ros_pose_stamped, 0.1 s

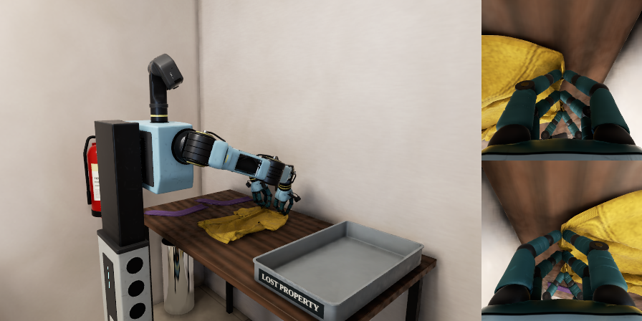R 632 -83 38, 24 26 -94, -97 -1 -25, 0, tips 19 -7 132, 19 9 132, -19 6 131, -19 -5 132. L 629 35 38, 24 -26 -94, 97 0 24, 0, tips 18 9 131, 19 -7 132, -19 -8 131, -19 3 131. Base. Camera -483 -1104 562, 63 75 -18, 77 -64 0
right_pose: {position: {x: 0.6318, y: -0.0835, z: 0.0380}, orientation: {x: -0.709, y: 0.682, z: 0.004, w: 0.179}}
right_gripper: {position: 0.0000}
right_thumb: {thumb_x: 0.0186, thumb_y: -0.0073, thumb_z: 0.1319}
right_index: {index_x: 0.0186, index_y: 0.0085, index_z: 0.1324}
right_middle: {middle_x: -0.0186, middle_y: 0.0058, middle_z: 0.1314}
right_ring: {ring_x: -0.0186, ring_y: -0.0054, ring_z: 0.1316}
left_pose: {position: {x: 0.6294, y: 0.0351, z: 0.0378}, orientation: {x: 0.707, y: 0.684, z: -0.006, w: 0.178}}
left_gripper: {position: 0.0003}
left_thumb: {thumb_x: 0.0183, thumb_y: 0.0091, thumb_z: 0.1315}
left_index: {index_x: 0.0186, index_y: -0.0074, index_z: 0.1320}
left_middle: {middle_x: -0.0186, middle_y: -0.0079, middle_z: 0.1308}
left_ring: {ring_x: -0.0186, ring_y: 0.0034, ring_z: 0.1309}
base: {forward: 0.0000, left: 0.0000, turn_left: 0.000}

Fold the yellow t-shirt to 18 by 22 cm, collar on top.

right_pose: {position: {x: 0.6501, y: -0.0854, z: 0.0393}, orientation: {x: -0.706, y: 0.676, z: -0.027, w: 0.210}}
right_thumb: {thumb_x: 0.0185, thumb_y: 0.0029, thumb_z: 0.1276}
right_index: {index_x: 0.0186, index_y: -0.0068, index_z: 0.1258}
right_middle: {middle_x: -0.0186, middle_y: -0.0067, middle_z: 0.1259}
right_ring: {ring_x: -0.0186, ring_y: 0.0072, ring_z: 0.1262}
left_pose: {position: {x: 0.6480, y: 0.0339, z: 0.0390}, orientation: {x: 0.707, y: 0.676, z: 0.026, w: 0.207}}
left_gripper: {position: 0.0000}
left_thumb: {thumb_x: 0.0183, thumb_y: -0.0001, thumb_z: 0.1275}
left_index: {index_x: 0.0186, index_y: 0.0068, index_z: 0.1250}
left_middle: {middle_x: -0.0186, middle_y: 0.0033, middle_z: 0.1258}
left_ring: {ring_x: -0.0186, ring_y: -0.0085, ring_z: 0.1247}
base: {forward: 0.0000, left: -0.0001, turn_left: 0.000}
